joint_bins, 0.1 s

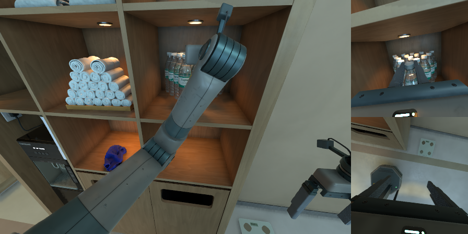R joints -21 114 20 138 -77 72 -125, 383 -384 1074, 0 0 -100, 0 -100 0, 128. L joints 74 -16 -33 107 -27 -103 24, 695 -32 1481, 100 9 0, 9 -100 0, 32. Torso joints 755. Base. Head 6 29. Camera 146 6 1507, 87 9 -48, 10 -99 0

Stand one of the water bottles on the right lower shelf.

128 128 128 128 128 128 128 255 128 128 128 128 128 128 128 54 128 128 128 128 128 128
